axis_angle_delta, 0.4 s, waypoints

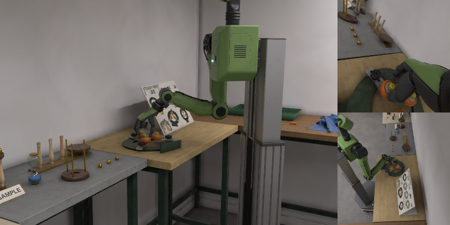R 417 -194 63, 0 0 -100, 99 -14 0, 34, tips 14 22 125, 24 71 125, 7 71 125, -10 40 66. Base. Camera 667 1727 537, -19 -97 -18, -98 19 1

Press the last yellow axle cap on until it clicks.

position: 0.0 0.0 -0.2; rotation: -0.42 0.83 -0.37 0.3; gripper: 3.2; thumb: 0.1 0.3 0.0; index: 0.0 -0.2 0.0; middle: 0.0 -0.2 0.0; ring: 0.0 0.0 0.0
base: 0.0 0.0 0.0
